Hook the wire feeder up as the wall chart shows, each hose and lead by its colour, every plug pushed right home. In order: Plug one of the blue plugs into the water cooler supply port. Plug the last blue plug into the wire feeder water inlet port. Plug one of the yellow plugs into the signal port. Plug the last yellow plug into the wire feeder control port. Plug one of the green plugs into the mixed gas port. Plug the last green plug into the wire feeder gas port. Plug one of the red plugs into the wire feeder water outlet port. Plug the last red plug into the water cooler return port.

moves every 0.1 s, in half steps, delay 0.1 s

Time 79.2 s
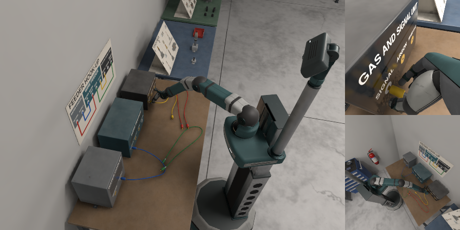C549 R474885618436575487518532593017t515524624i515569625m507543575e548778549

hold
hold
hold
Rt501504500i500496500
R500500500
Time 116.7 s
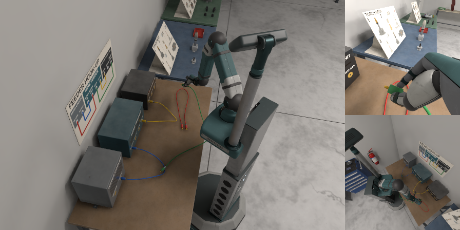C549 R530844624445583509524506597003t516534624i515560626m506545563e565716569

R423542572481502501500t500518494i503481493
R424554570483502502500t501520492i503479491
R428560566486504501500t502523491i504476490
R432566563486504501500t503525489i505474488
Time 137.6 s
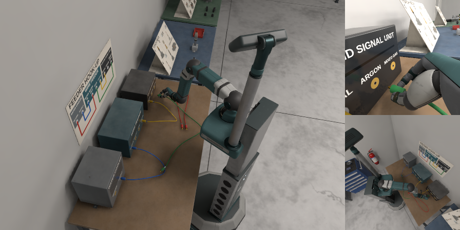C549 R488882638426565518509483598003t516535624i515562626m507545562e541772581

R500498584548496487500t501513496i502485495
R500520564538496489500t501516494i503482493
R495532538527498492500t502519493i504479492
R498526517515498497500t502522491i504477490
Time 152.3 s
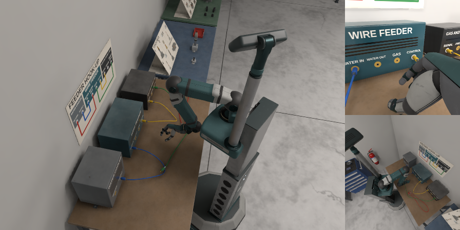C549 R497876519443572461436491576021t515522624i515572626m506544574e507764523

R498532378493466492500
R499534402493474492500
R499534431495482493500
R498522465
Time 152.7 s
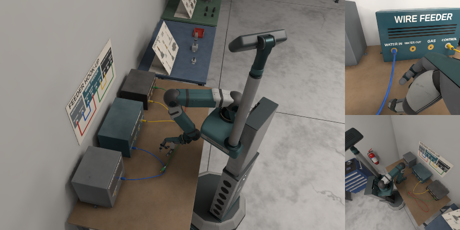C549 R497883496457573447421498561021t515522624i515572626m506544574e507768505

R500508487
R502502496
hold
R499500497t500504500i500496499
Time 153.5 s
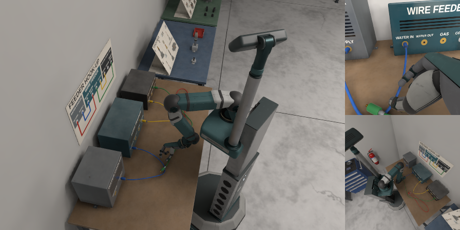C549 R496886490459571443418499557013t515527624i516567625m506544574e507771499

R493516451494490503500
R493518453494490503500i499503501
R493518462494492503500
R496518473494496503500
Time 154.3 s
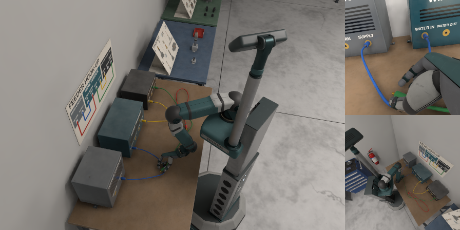C549 R493894477462565435414500551015t515526624i515568626m506544574e509780491

R492504511500504500500
R493504512
R494506511500504500500
R497508510
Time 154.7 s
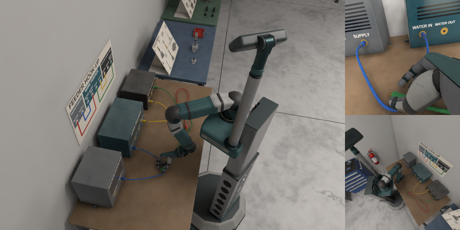C549 R492895479460566436415500553015t516525624i515568626m506544574e509781493

R501506510t499501501
R502506508500502500500
R502506505
R501506503t499501500
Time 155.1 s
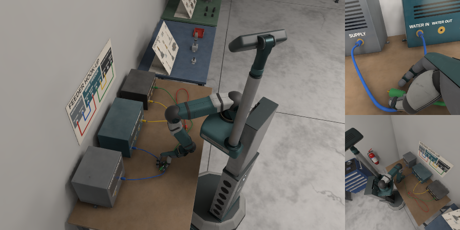C549 R492897481459565436416500554015t516525625i515568626m506544574e509782494

R502506501t498501499
hold
hold
Rt497501499
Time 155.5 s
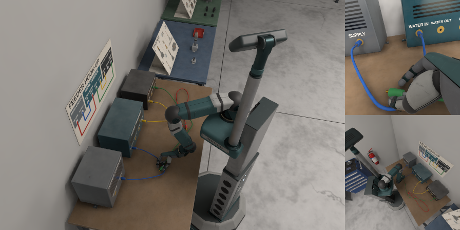C549 R492897481459565436416499554015t517526624i516568626m506544574e509783494

Rt497505500i499494500
Rt498505500
R501504503i500493499
Rt499505500i500491499
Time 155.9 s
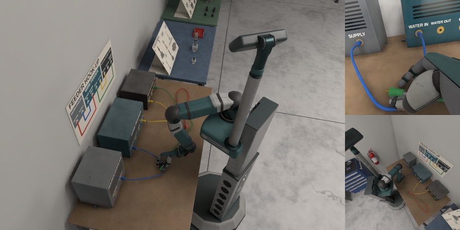C549 R492897481458565436416499554012t516528625i515566626m506544574e509783494

Rt499505500i500491499
Rt498505500
Rt499506499i501493499
Rt499508498i501491498m500500499
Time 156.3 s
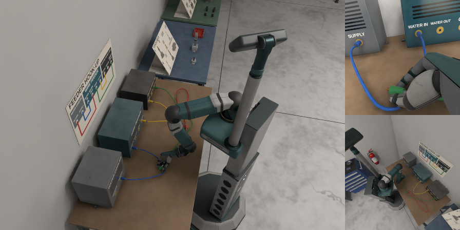C549 R492897481458565437416499554006t517531625i516561626m506544574e509782494

Rt500519494i503480493m500500497
Rt501529488i505470486
Rt502531486i506468484m500500497
Rm500500497
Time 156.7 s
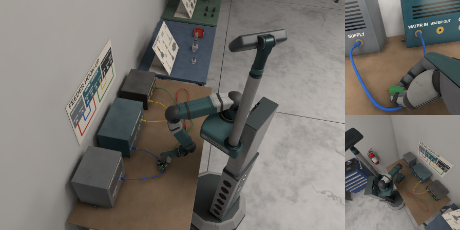C549 R492897481458565437416499554002t516534624i516559626m506544572e508783494

Rm500500497
R503496499m500500497
R503486499m500500497
R500474500t502527489i505470486m500500497
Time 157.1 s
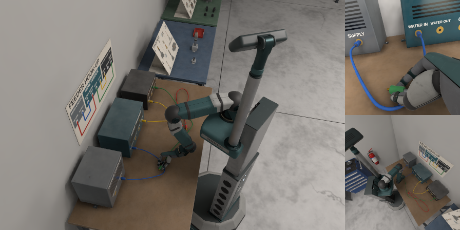C549 R492897481459565437416500554002t516534624i516559626m506544569e508782494

R500468500t501520493i504477491m500500497
R500468500t501514496i503483494m500500497
R500474500m500500497
R500484500
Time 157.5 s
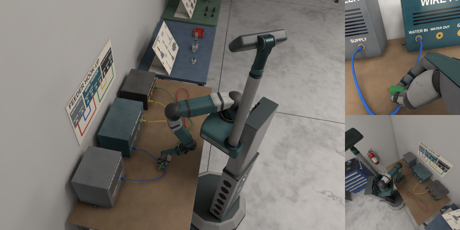C549 R492890481459566437416500554003t516533625i516559626m506544565e508775494

Rt501516495m500501498
hold
hold
hold
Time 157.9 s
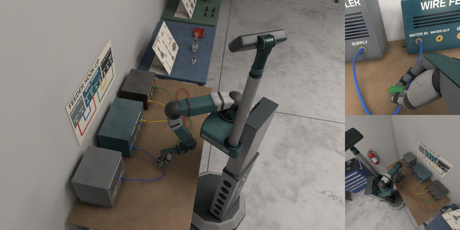C549 R492888481459566437416500554004t515533625i517559626m506545562e508774494

hold
hold
hold
R496476512492508493500
R493454526485518490500
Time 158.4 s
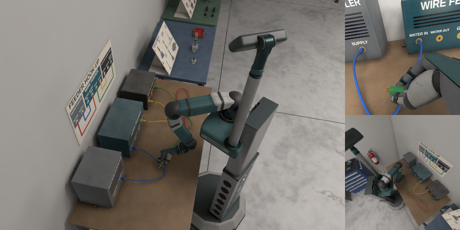C549 R492887482459565436417502556004t515533625i517559626m506545562e508772495

R486446547478528486500
R481450565475536482500
R477456576473542483500t503517495i502481493
R477464581475544484500t503520493i502478491
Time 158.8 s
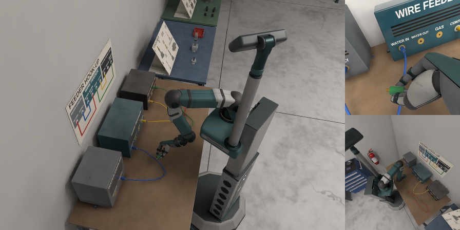C549 R488876494449559437435523573004t515533625i518559627m506545562e508757505

R475472584474544486500t503523492i502475490
R473480588475544487500t504526490i503473488
R472486590475544487500t504529488i505471486
R471490591474544488500t505531487i505468484
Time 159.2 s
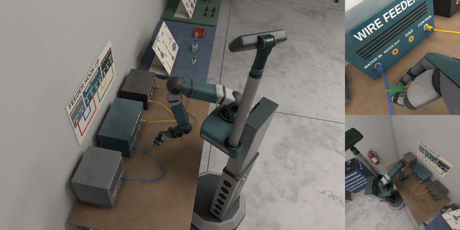C549 R482871512436553445464543583003t515533625i516558626m506545562e511746518

R471496591476544489500t505531486
R468502592476544489500
R467512591473544490500
R465522590473546490500
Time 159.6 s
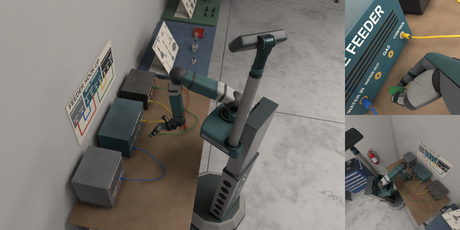C549 R474871531423549458495561579003t515534624i516558626m506545562e514742529

R464540587473544490500
R464556579475540491500
R471560555483530493500
R480554532488518496500
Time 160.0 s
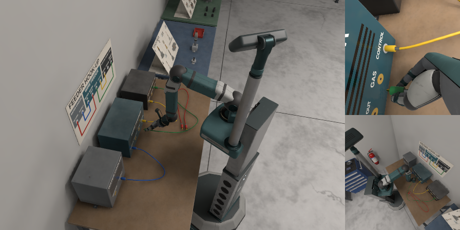C549 R466882547416547473520573565003t515534624i516558626m506545562e513750537

R491532516495508497500
hold
Rt504528489i506471486
Rt503521493i504478491
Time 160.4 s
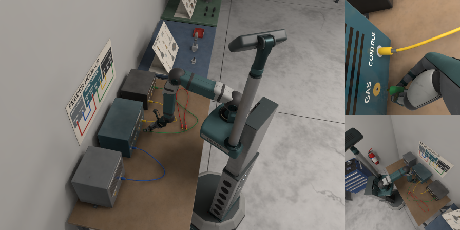C549 R465886548416548475523574563003t515534624i516558626m506545562e513754538

Rt503515495i503483494
R500500500
hold
Rt502516495
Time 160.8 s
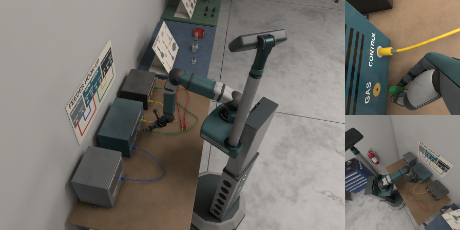C549 R465886549416548475523574563004t515533625i516559626m506545562e513754538

hold
hold
hold
R508500498499502502500
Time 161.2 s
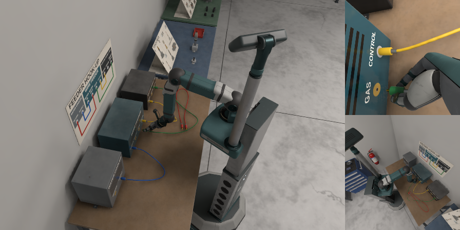C549 R465886549416548475523574563004t515533625i516558626m506545562e513754538

R514500496501502503500
R500500500500502504500
R481500506500502504500
R474500506500500504500
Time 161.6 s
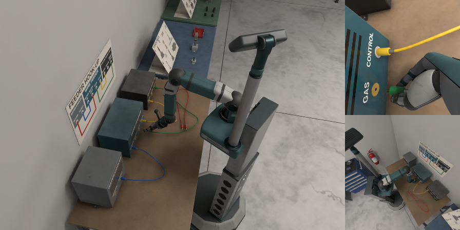C549 R464886549414545476522575562004t515533625i516558626m506545562e512755538

R479500505
R489500503
R497500501
hold
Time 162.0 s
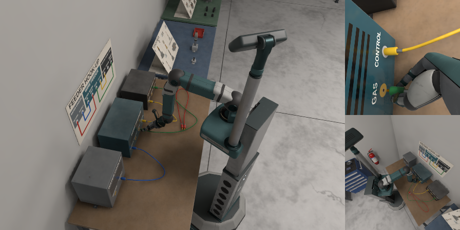C549 R461886549414544476521575562004t515533625i516558626m506545562e512755538

hold
hold
hold
hold
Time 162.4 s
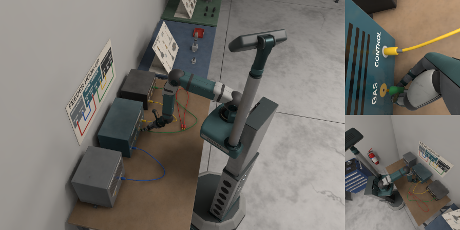C549 R461886549414544476521575562004t514533625i516558626m506545562e512755538

R497498501
R495498502
R493498501
R492500502
